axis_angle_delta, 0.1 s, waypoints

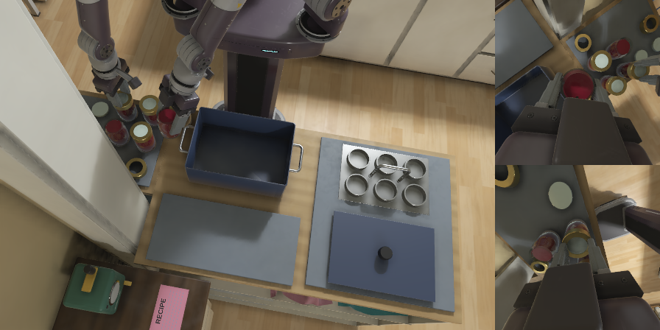R 316 -329 111, 0 0 -100, -98 18 0, 39. L 407 -153 189, 31 -31 -90, -71 -71 0, 57. Base. Camera 869 96 1080, -39 -3 -92, -18 98 4

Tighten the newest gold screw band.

right position: -0.2 0.0 -1.2; rotation: 0.00 0.00 -1.00 42.8; gripper: 3.9
left position: 0.0 -0.1 0.0; rotation: 0.94 0.35 0.04 0.1; gripper: 4.8
base: 0.1 0.0 0.0
